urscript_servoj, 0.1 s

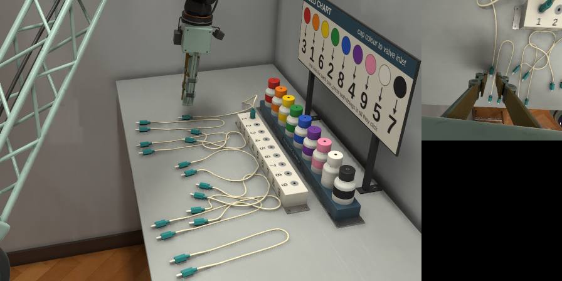R joints 38 47 74 8 63 -126, 773 -521 935, 1 14 -99, -100 10 0, 26. Torso joints 37. Base. Camera -559 -277 1630, 82 -19 -54, -24 -97 -1
servoj([0.6561, 0.8199, 1.2967, 0.1344, 1.1035, -2.1933])
rq_move(217)
set_torso([0.037])
set_base([0.000, 0.000, 0.0000])

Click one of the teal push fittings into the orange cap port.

servoj([0.6575, 0.8351, 1.3033, 0.1362, 1.0821, -2.1938])
